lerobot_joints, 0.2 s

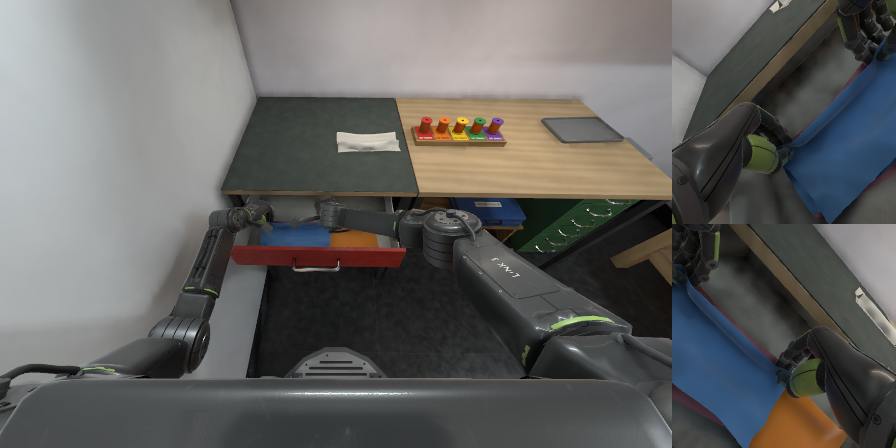R joints 61 1 -101 53 -153 42 -106, 584 49 737, 7 1 -100, 97 22 7, 0, tips 15 43 122, 21 57 125, 4 56 125, -13 52 122, -28 54 109. L joints 20 13 -6 71 29 -47 -20, 585 240 737, 15 -4 -99, -95 27 -15, 0, tips 16 -42 122, 20 -57 124, 4 -56 125, -12 -53 122, -27 -55 109. Torso joints 456. Base. Head 0 54. Camera 97 2 1414, 58 0 -81, 0 -100 0
{"right_j1.pos": 61.2, "right_j2.pos": 1.0, "right_j3.pos": -100.9, "right_j4.pos": 52.6, "right_j5.pos": -152.7, "right_j6.pos": 42.4, "right_j7.pos": -106.4, "right_grip.pos": 0, "right_thumb_x.pos": 15.1, "right_thumb_y.pos": 43.2, "right_thumb_z.pos": 122.1, "right_index_x.pos": 20.9, "right_index_y.pos": 56.8, "right_index_z.pos": 125.2, "right_middle_x.pos": 4.0, "right_middle_y.pos": 55.7, "right_middle_z.pos": 124.6, "right_ring_x.pos": -12.6, "right_ring_y.pos": 52.5, "right_ring_z.pos": 122.0, "right_little_x.pos": -27.7, "right_little_y.pos": 53.6, "right_little_z.pos": 109.5, "left_j1.pos": 20.2, "left_j2.pos": 13.5, "left_j3.pos": -6.0, "left_j4.pos": 71.5, "left_j5.pos": 28.8, "left_j6.pos": -46.6, "left_j7.pos": -20.1, "left_grip.pos": 0, "left_thumb_x.pos": 15.7, "left_thumb_y.pos": -42.4, "left_thumb_z.pos": 122.3, "left_index_x.pos": 20.5, "left_index_y.pos": -57.2, "left_index_z.pos": 124.3, "left_middle_x.pos": 3.8, "left_middle_y.pos": -56.2, "left_middle_z.pos": 124.7, "left_ring_x.pos": -12.3, "left_ring_y.pos": -53.5, "left_ring_z.pos": 121.9, "left_little_x.pos": -27.1, "left_little_y.pos": -55.1, "left_little_z.pos": 109.1, "t1.pos": 455.7, "forward.pos": 0.0, "left.pos": 0.0, "turn_left.pos": 0.0, "pan.pos": 0.0, "tilt.pos": 54.4}

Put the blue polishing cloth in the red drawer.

{"right_j1.pos": 61.0, "right_j2.pos": 0.6, "right_j3.pos": -101.0, "right_j4.pos": 51.5, "right_j5.pos": -153.0, "right_j6.pos": 41.8, "right_j7.pos": -106.4, "right_grip.pos": 0, "right_thumb_x.pos": 16.1, "right_thumb_y.pos": 50.7, "right_thumb_z.pos": 119.2, "right_index_x.pos": 20.6, "right_index_y.pos": 49.9, "right_index_z.pos": 122.3, "right_middle_x.pos": 4.7, "right_middle_y.pos": 53.8, "right_middle_z.pos": 123.5, "right_ring_x.pos": -12.6, "right_ring_y.pos": 53.2, "right_ring_z.pos": 121.9, "right_little_x.pos": -27.7, "right_little_y.pos": 53.6, "right_little_z.pos": 109.5, "left_j1.pos": 20.5, "left_j2.pos": 13.4, "left_j3.pos": -6.0, "left_j4.pos": 70.9, "left_j5.pos": 29.0, "left_j6.pos": -46.2, "left_j7.pos": -20.3, "left_grip.pos": 0, "left_thumb_x.pos": 16.0, "left_thumb_y.pos": -50.4, "left_thumb_z.pos": 119.2, "left_index_x.pos": 20.1, "left_index_y.pos": -51.2, "left_index_z.pos": 122.3, "left_middle_x.pos": 3.9, "left_middle_y.pos": -55.0, "left_middle_z.pos": 123.7, "left_ring_x.pos": -12.3, "left_ring_y.pos": -54.2, "left_ring_z.pos": 121.9, "left_little_x.pos": -27.1, "left_little_y.pos": -55.1, "left_little_z.pos": 109.1, "t1.pos": 455.7, "forward.pos": -0.1, "left.pos": 0.0, "turn_left.pos": 0.0, "pan.pos": 0.0, "tilt.pos": 54.4}
